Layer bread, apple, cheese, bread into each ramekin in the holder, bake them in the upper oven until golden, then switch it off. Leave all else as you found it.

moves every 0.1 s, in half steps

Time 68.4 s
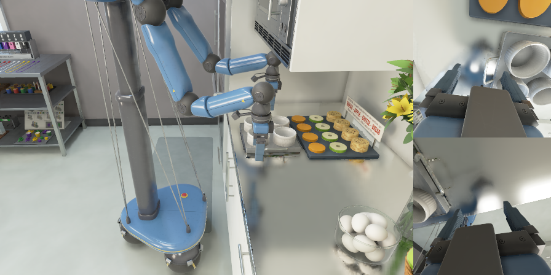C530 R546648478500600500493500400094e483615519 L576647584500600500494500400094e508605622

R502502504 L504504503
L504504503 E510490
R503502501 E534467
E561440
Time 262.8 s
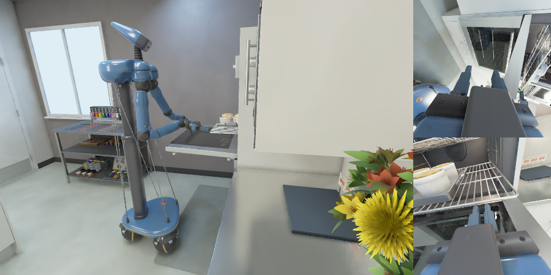C517 R502609654595520477477500403014e380610624 L464658822571548448529413460048e398594783

L431554430489496491500
L439536409479498486500
R504504496 L447516396470498479500
L458496389465498472500
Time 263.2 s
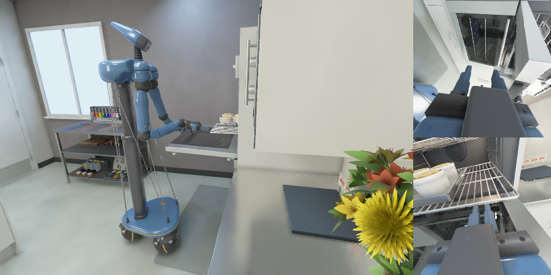C517 R503609654595520477477500403014e381610624 L450665802577528443517404477048e388603771

L468482384463500468500
L486472390467500470500
L507468398473498475500
L523476420482498482500
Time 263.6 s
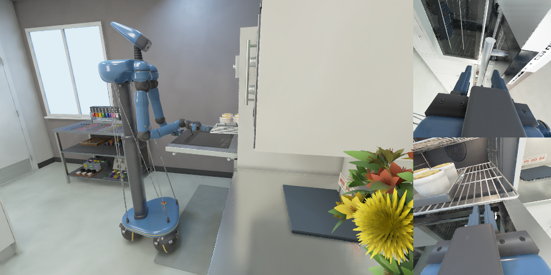C517 R503609654595520477476500403014e381610624 L448659780581498441497400500048e383608755

L529488451491500491500
L525496476
hold
L504502498
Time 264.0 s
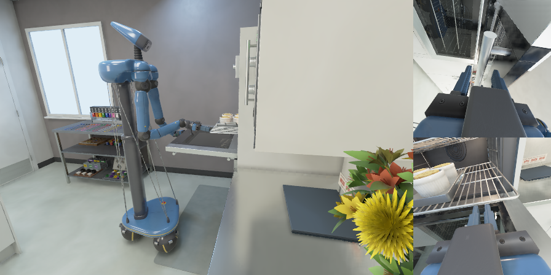C517 R503609654595520477477500403014e381610624 L452658775580494441494400502048e383609751

hold
hold
hold
hold
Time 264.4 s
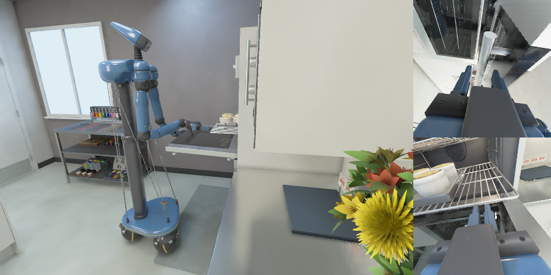C517 R503609654595520477477500403014e381610624 L452658775580494441494400502048e383609751

R505504494 L503498494
R505502492
L503498494
hold
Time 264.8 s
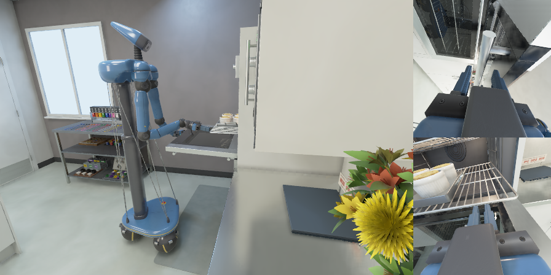C517 R503609653595520477477500403014e381610624 L452657775580494441494400502048e383609750

hold
hold
R516504500500500502500 L509502493
R532502499 L517500488
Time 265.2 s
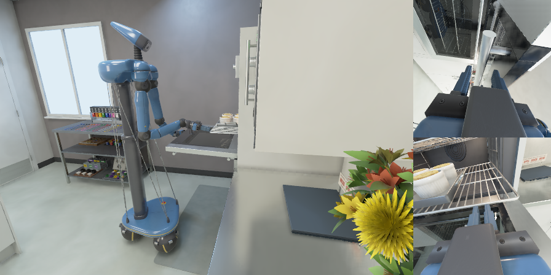C517 R505609653595520477476500403014e381610625 L453657774580494441494400502048e383609750

R553502492 L528500479
R572504482 L539500470
R587506477 L544500468
R595506474 L543500470
